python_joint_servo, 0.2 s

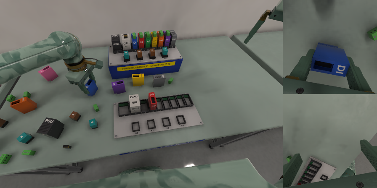R joints 124 73 -97 92 149 -136 115, 451 -469 251, 0 0 -100, -70 -71 0, 110. L joints 86 38 -84 94 115 -108 -21, 518 190 50, 0 0 -100, -93 37 0, 56. Torso joints 295. Base. Head -7 55. Camera 154 -9 470, 57 -7 -82, -12 -99 0
right.servo_j([2.170, 1.281, -1.692, 1.603, 2.609, -2.381, 2.014])
right.gripper.move(0.110)
left.servo_j([1.504, 0.666, -1.463, 1.649, 2.003, -1.890, -0.365])
left.gripper.move(0.056)
torso.move(0.295)
base.move(0.000, 0.000, 0.000)
head.move(-0.121, 0.961)

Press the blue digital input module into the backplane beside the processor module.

right.servo_j([2.169, 1.280, -1.691, 1.601, 2.609, -2.380, 2.014])
left.servo_j([1.502, 0.665, -1.464, 1.646, 2.000, -1.888, -0.364])
left.gripper.move(0.045)
